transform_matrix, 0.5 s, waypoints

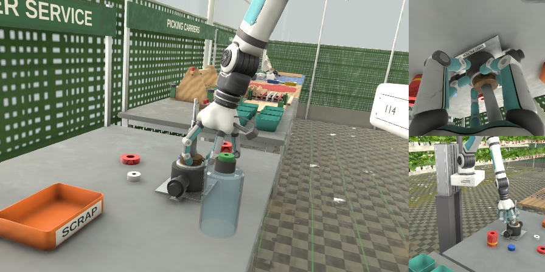R 434 -309 77, 22 -6 -97, 95 -24 22, 68, tips 0 -32 141, 21 -7 138, 32 34 145, -32 34 145, -22 -7 138. Base. Camera 545 454 353, -13 -96 -27, -99 11 9
matrix: 0.244 0.945 0.216 0.434 0.970 -0.237 -0.059 -0.309 -0.004 0.224 -0.975 0.077; gripper: 0.068; thumb: 0.000 -0.032 0.141; index: 0.021 -0.007 0.138; middle: 0.032 0.034 0.145; ring: -0.032 0.034 0.145; little: -0.022 -0.007 0.138
base: 0.000 0.000 0.000

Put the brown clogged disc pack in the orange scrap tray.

matrix: 0.244 0.946 0.213 0.428 0.970 -0.238 -0.054 -0.306 0.000 0.219 -0.976 0.077; gripper: 0.088; thumb: 0.000 -0.051 0.147; index: 0.048 -0.016 0.147; middle: 0.029 0.045 0.147; ring: -0.028 0.044 0.147; little: -0.049 -0.016 0.147
base: 0.000 0.000 -0.001
